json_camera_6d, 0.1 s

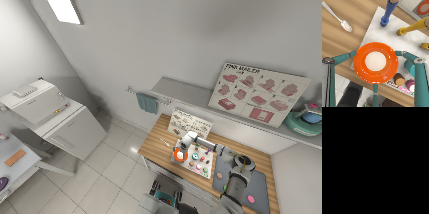R 196 466 1056, -1 66 75, 90 34 -29, 127, tips 0 -70 200, 60 34 199, -61 36 200. Base. Camera 1165, 0 -67 -74
{"arm": {"position": [0.196, 0.466, 1.056], "rotation": [0.446, -0.671, 0.592, 0.895, 0.339, -0.290], "gripper": 0.127, "thumb": [0.000, -0.070, 0.200], "index": [0.060, 0.034, 0.199], "middle": [-0.061, 0.036, 0.200]}, "base": [0.000, 0.000, 0.000]}

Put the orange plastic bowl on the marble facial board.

{"arm": {"position": [0.199, 0.469, 1.058], "rotation": [0.446, -0.670, 0.594, 0.895, 0.336, -0.293], "gripper": 0.112, "thumb": [0.000, -0.055, 0.201], "index": [0.040, 0.022, 0.200], "middle": [-0.042, 0.025, 0.201]}, "base": [0.000, 0.000, 0.000]}
